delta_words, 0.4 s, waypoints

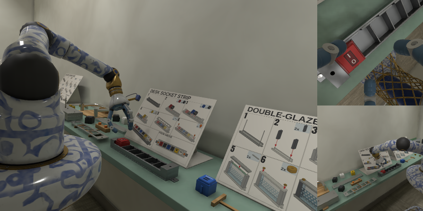R -120 232 842, 39 84 -37, -36 -24 -90, 68, tips 0 -42 147, 36 21 147, -37 21 147. Base. Camera 338, 2 15 99, 99 -10 0

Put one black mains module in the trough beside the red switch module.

R right 0 open 1t500500500i500500500m500500500 B498526500
